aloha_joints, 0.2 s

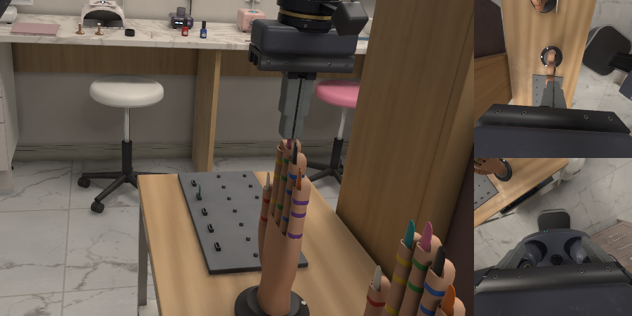R joints -39 15 22 77 -16 106 59, 287 -2 443, 0 0 -100, 0 -100 0, 110. L joints 0 29 4 71 -22 83 -58, 530 266 273, -1 0 -100, -91 -42 1, 1. Torso joints 507. Camera 552 -333 493, -12 90 -41, 98 18 9
[-0.008, 0.499, 0.062, 1.233, -0.379, 1.446, -1.018, 0.01, -0.673, 0.270, 0.388, 1.351, -0.278, 1.844, 1.030, 1.00, 0.507]

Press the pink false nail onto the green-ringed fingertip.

[-0.006, 0.493, 0.063, 1.239, -0.378, 1.438, -1.018, 0.10, -0.673, 0.269, 0.388, 1.353, -0.278, 1.842, 1.031, 1.00, 0.507]
